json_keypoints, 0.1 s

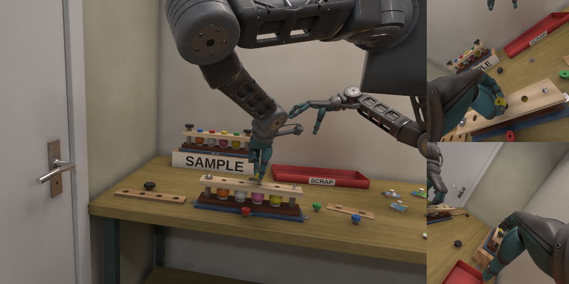R 355 -261 1097, 38 32 -87, 67 55 50, 96, tips 15 -12 123, 21 106 124, 4 106 125, -13 107 122. L 307 126 984, 1 1 -100, -65 76 0, 16, tips 16 -31 124, 25 -62 125, 6 -62 125, -11 -43 56. Base. Camera -126 874 1263, 63 -75 -22, -76 -65 6
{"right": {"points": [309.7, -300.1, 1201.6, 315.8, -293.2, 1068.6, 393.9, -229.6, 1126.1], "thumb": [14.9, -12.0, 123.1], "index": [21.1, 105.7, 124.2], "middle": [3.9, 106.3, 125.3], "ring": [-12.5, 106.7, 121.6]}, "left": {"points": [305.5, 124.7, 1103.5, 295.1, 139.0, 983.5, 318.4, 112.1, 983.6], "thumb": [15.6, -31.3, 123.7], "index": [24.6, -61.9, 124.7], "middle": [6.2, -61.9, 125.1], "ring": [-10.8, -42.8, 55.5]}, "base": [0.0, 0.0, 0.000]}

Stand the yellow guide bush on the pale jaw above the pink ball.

{"right": {"points": [309.8, -299.9, 1201.6, 315.9, -293.0, 1068.6, 394.0, -229.4, 1126.1]}, "left": {"points": [306.1, 124.2, 1102.3, 301.2, 133.2, 982.3, 314.7, 117.6, 982.3], "thumb": [16.5, -51.4, 116.6], "index": [22.2, -52.3, 121.5], "middle": [5.8, -51.1, 120.1]}, "base": [-0.1, -0.1, 0.000]}
